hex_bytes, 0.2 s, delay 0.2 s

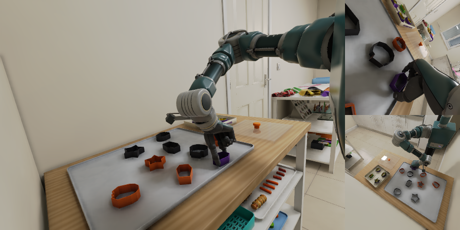R 129 260 495, 19 97 -12, 53 0 85, 41, tips 15 8 125, 15 85 126, 6 44 74, -10 40 66, -21 39 60. Base. Camera 1147, -3 21 98, 99 12 0

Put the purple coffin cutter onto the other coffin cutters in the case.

7F57FC7EF800800800BEC7FF83B7FF7FF7C88008037FF7E88007FF7E57FF7FD7EF800800800
